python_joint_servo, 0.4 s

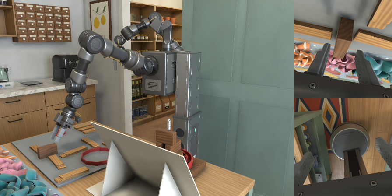R joints 149 -7 -132 99 -31 51 -159, 454 -13 354, 0 0 -100, 0 -100 0, 110. L joints -16 118 -55 109 -16 -26 1, 233 770 91, 12 56 -82, -98 22 1, 44. Torso joints 737. Base. Camera -797 1483 563, 54 -81 -22, -83 -56 0
right.servo_j([2.608, -0.122, -2.297, 1.731, -0.533, 0.892, -2.767])
right.gripper.move(0.110)
left.servo_j([-0.280, 2.057, -0.955, 1.896, -0.287, -0.445, 0.021])
left.gripper.move(0.044)
torso.move(0.737)
base.move(0.000, 0.000, 0.000)

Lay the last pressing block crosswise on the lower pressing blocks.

left.servo_j([-0.310, 1.980, -0.913, 1.827, -0.298, -0.455, -0.010])
